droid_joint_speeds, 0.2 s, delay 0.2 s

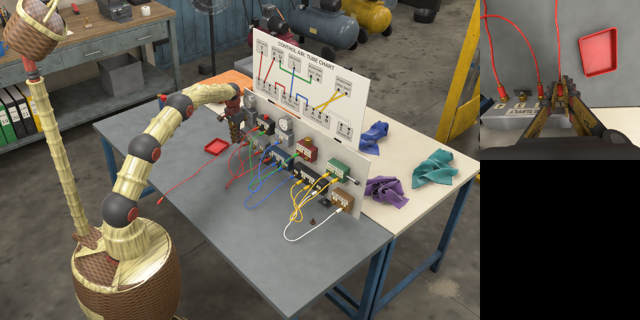R joints -9 49 16 48 -2 62 23, 834 124 96, 8 -3 -100, 22 98 -1, 11. Torso joints 169. Base. Camera -585 -1046 1394, 61 50 -61, 62 -78 -2

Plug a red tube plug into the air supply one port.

[-0.01, -0.07, 0.04, 0.08, 0.00, -0.05, 0.01, 1.00, 0.000, 0.000, 0.000, 0.00]
